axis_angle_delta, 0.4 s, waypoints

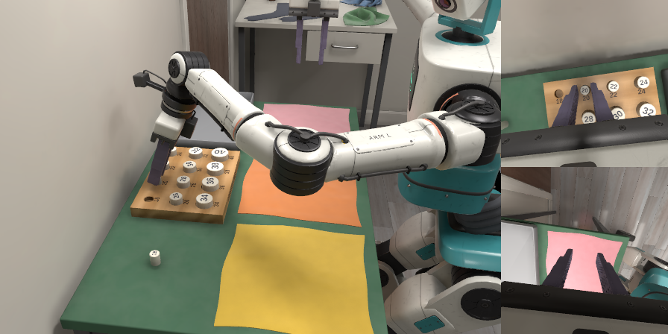R 414 -236 998, -1 9 -100, -98 -18 0, 50. L 639 274 897, 34 6 -94, 17 -98 0, 27. Base. Camera 200 1015 1468, 25 -80 -55, -95 -30 0

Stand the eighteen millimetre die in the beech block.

right position: 0.0 0.0 0.0
left position: -1.0 2.1 2.3; rotation: -0.82 -0.57 0.02 0.1
base: 0.0 0.0 0.0
